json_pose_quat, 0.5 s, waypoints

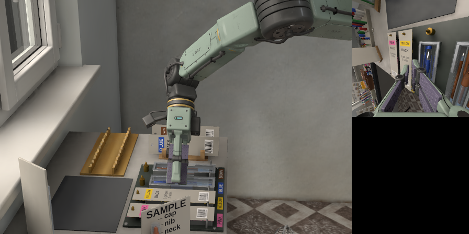R 628 279 39, -14 67 -73, 15 -71 -68, 7. Base. Camera 314 1298 633, 27 -88 -39, -96 -30 0
{"arm": {"position": [0.628, 0.279, 0.039], "rotation": [0.366, -0.925, -0.099, 0.038], "gripper": 0.007}, "base": [0.000, 0.000, 0.000]}

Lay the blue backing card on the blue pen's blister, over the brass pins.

{"arm": {"position": [0.638, 0.232, 0.093], "rotation": [0.312, -0.944, -0.101, 0.031], "gripper": 0.014}}
